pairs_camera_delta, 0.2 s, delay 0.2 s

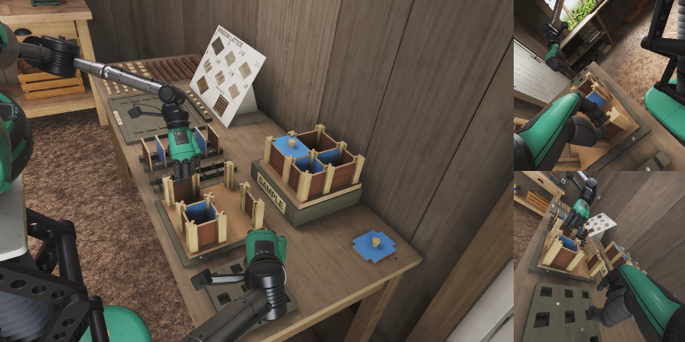R -5 188 725, -5 53 85, 3 -85 53, 19, tips 15 23 125, 15 71 125, 6 43 74, -10 41 66, -21 39 59. L -207 20 947, -6 80 59, -38 -57 73, 2, tips 16 -38 125, 24 -56 125, 7 -54 125, -10 -43 56, -22 -41 51. Base. Camera 703, 6 -79 -61

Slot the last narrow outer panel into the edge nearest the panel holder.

R: position x=+0 y=+0 z=+0 grip=+1 thumb thumb_x=+0 thumb_y=+0 thumb_z=+0 index index_x=+0 index_y=+0 index_z=+0 middle middle_x=+0 middle_y=+0 middle_z=+0 little little_x=+0 little_y=+0 little_z=-1 | L: position x=+0 y=+0 z=+0 rotation rx=+0.0 ry=+0.0 rz=-0.1 grip=+6 thumb thumb_x=+0 thumb_y=+3 thumb_z=+0 index index_x=+0 index_y=-4 index_z=+0 middle middle_x=+0 middle_y=-3 middle_z=+0 ring ring_x=+0 ring_y=+0 ring_z=+1 little little_x=+1 little_y=+1 little_z=+1 | base forward=+0 left=+0 turn_left=+0.0
